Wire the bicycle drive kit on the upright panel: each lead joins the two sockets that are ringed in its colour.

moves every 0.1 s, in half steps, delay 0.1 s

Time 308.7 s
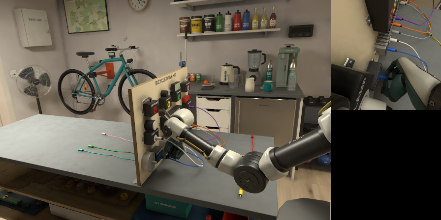C517 R491624475441579485542546579006t515531606i518561609m507545563r490543556l478542551e560600404

R509488499t502500500i500503499m500500506r500498506l501498506
R514478501m499500506l501499503
R523468503i500499500m499500505l500500502
R535450507i500499500m500499504r500500502l500500502
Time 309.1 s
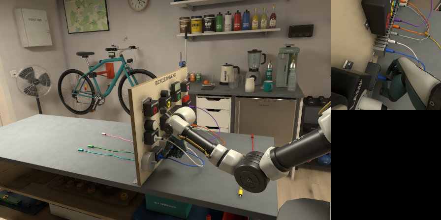C517 R494622476441579485542546579010t517530606i518565608m506544571r490541562l479539556e561600405

R547434509t500498500i500501500m500500502r500500502
R558418512r500500502
R564412513r500500502l500500502
R559422516504488502500
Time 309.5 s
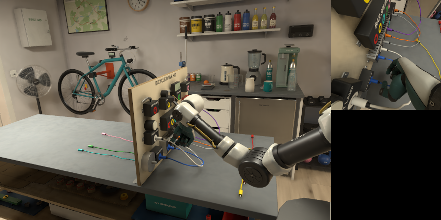C517 R503609478441579485542546579011t517528606i518566608m506544574r490541564l478539558e566599410

R550442521506476506500
R535470516509466507500
R525484511509464507500
R515496502510462505500r500499501
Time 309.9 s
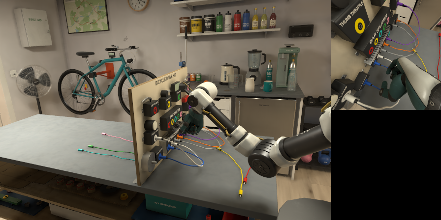C517 R512600482441578479526543586012t517528606i518566608m506544574r490541565l478540559e577597419

R513500499510462505500
R511504496508460505500
R510506494508460505500
R509508492508462505500
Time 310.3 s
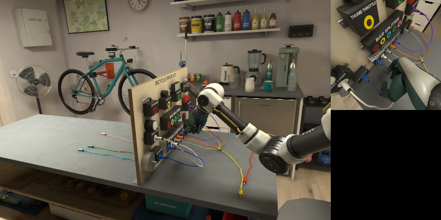C517 R515600482446578468501539592012t517528606i518566608m506544574r490540566l478540560e587597423

R510508489510462505500
R510510489509462504500
R510510489508462505500
R511512487508462505500
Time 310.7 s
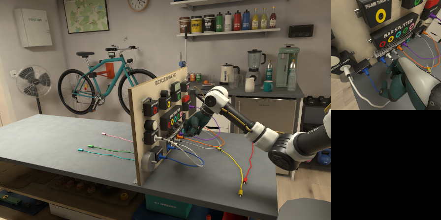C517 R517603480453579460476533591012t517528606i518566608m506544574r490540566l478540560e596596425

R511512484509462507500
R513514483509462507500
R513512483509462507500
R515514482509462507500
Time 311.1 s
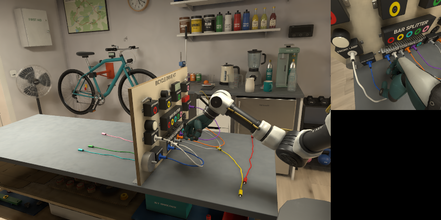C517 R519606477462579453452527583012t517528606i518566608m506544574r490540566l478540560e603594427

R514514480510462508500
R516514481510462508500
R517514478510462508500
R518514480509464507500
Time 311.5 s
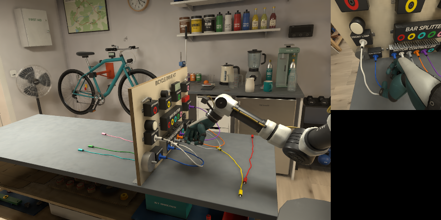C517 R523610474471581449430518569012t517528606i518566608m506544574r490540566l478540560e609592428

R517514478509466507500
R515510482509470507500
R513508483508476505500
R511506487505482504500
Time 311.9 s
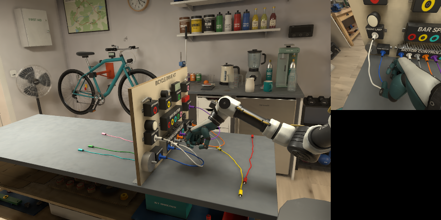C517 R526613471479583448416511553012t517528606i518566608m506544574r490540566l478540560e613591428

R507504489504486502500
R505500492
R501498495501496502500
R501496497
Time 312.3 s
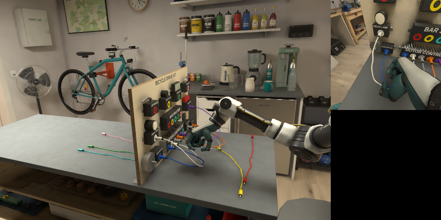C517 R528614469482584448412509546012t517528606i518566608m506544574r490540566l478540560e614591429

hold
hold
B501501495
B504503483
B508507466
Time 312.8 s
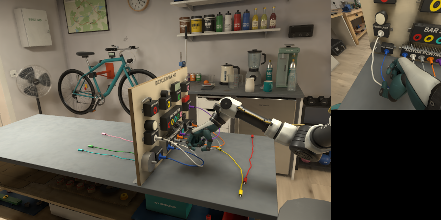C517 R528614469481583448411508546012t517528606i518566608m506544574r490540566l478540560e615590428

B513510450
B516512438
B518513431
B518513430
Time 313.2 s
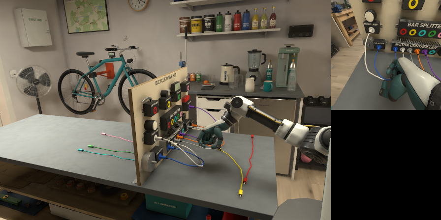C517 R541614474475584451418508557012t517528606i518566608m506544574r490540566l478540560e622590423

B517512436
B514511446
B510508460
B505504478
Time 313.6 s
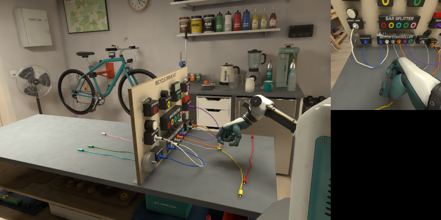C517 R561615479466583456430508571012t517528606i518566608m506544574r490540566l478540560e632590414

hold
hold
hold
hold
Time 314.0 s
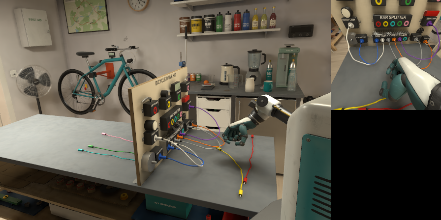C517 R566614480464583458433508573012t517528606i518566608m506544574r490540566l478540560e634590412

hold
R502500492502496499500
R508506486503490501500
R515510482503486501500
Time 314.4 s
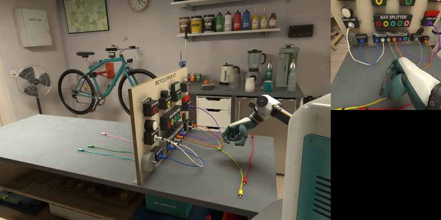C517 R566615479465584458432508573012t517528606i518566608m506544574r490540566l478540560e634590412

R517514478505482501500
R522518471507478500500
R525522464508472502500
R527524460508470502500
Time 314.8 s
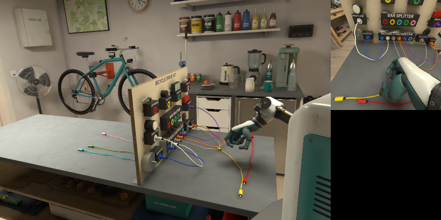C517 R569618476470585457424506564012t517528606i518566608m506544574r490540566l478540560e638589410

R529522462508472502500
R523518468505476501500
R518512475504482502500
R514510480503486501500
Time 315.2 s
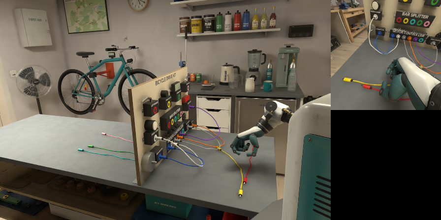C517 R575623469477587456413501549012t517528606i518566608m506544574r490540566l478540560e643587408

R511506484503488501500
hold
R501500495
hold
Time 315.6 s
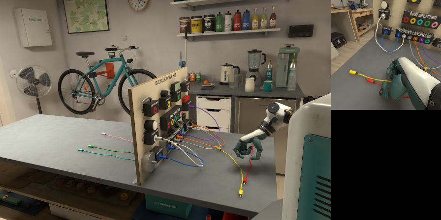C517 R577625466480587456409500542012t517528606i518566608m506544574r490540566l478540560e645586407

hold
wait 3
R497496499
hold
hold
